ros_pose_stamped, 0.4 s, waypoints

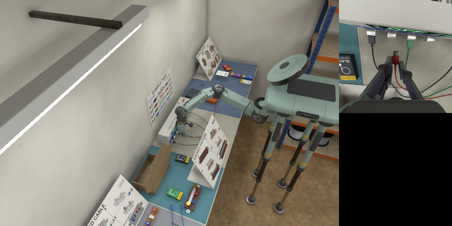R 738 274 80, -1 -1 -100, 11 -99 1, 15. Base. Camera 232 1380 1517, 34 -63 -70, -91 -41 -8
pose: {position: {x: 0.7375, y: 0.2740, z: 0.0798}, orientation: {x: 0.998, y: 0.054, z: -0.006, w: 0.004}}
gripper: {position: 0.0150}
base: {forward: 0.0000, left: 0.0000, turn_left: 0.000}

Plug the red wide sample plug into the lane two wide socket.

pose: {position: {x: 0.7535, y: 0.2860, z: 0.0567}, orientation: {x: 0.999, y: 0.055, z: -0.001, w: 0.001}}
gripper: {position: 0.0000}
